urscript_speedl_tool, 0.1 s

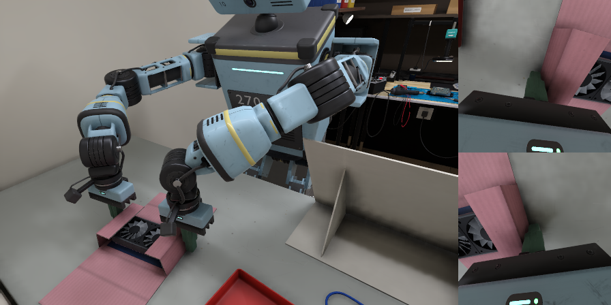R -309 481 527, -2 100 -1, -91 -1 42, 0. L -107 483 439, 1 100 0, -91 0 42, 0. Base. Camera 497, -2 48 88, 100 4 0

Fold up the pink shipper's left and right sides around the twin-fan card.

speedl(in_tool([0.000, 0.000, 0.000, 0.00, 0.00, 0.00]), a=5) # right
rq_move(255) # right
speedl(in_tool([0.000, 0.000, 0.000, 0.00, 0.00, 0.00]), a=5) # left
rq_move(254) # left
set_base([-0.031, -0.016, 0.02])
